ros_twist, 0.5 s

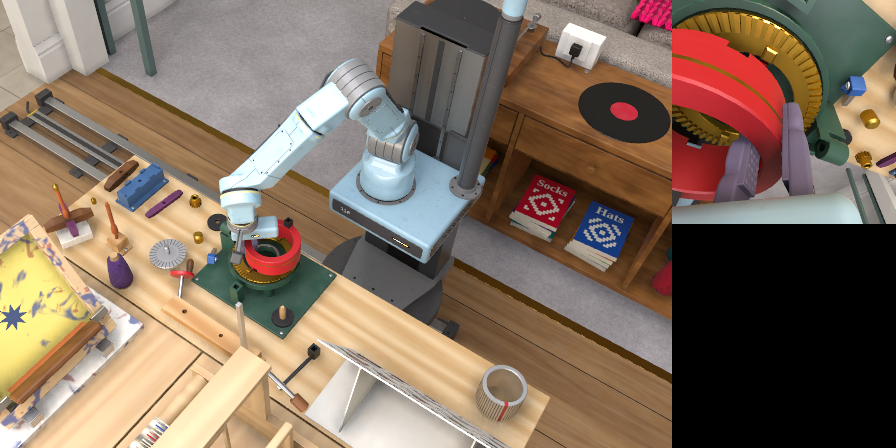R 534 -99 127, 1 -1 -100, 71 -71 1, 17. Base. Camera 1235 608 1423, -53 -35 -77, -59 81 4

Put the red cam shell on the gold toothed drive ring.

twist: {linear: {x: 0.007, y: -0.040, z: -0.012}, angular: {x: 0.00, y: 0.00, z: 0.06}}
gripper: {position: 0.000}
cmd_vel: {linear: {x: 0.000, y: 0.000}, angular: {z: 0.000}}
